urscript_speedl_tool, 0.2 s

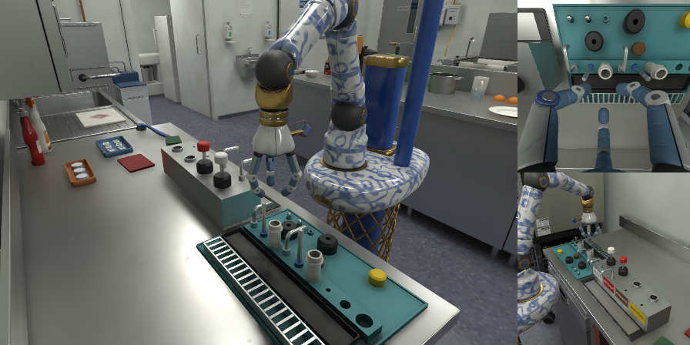R 28 343 640, 0 100 0, 8 0 -100, 43, tips 0 -30 146, 26 15 146, -26 15 147. Base. Camera 1429, 0 43 90, 100 1 0

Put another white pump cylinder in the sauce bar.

speedl(in_tool([0.121, 0.195, 0.050, 0.00, 0.00, 0.00]), a=5)
rq_move(177)
set_thumb([0.000, 0.000, 0.000])
set_index([0.000, 0.000, 0.000])
set_middle([0.000, 0.000, 0.000])
set_base([0.000, 0.000, 0.00])
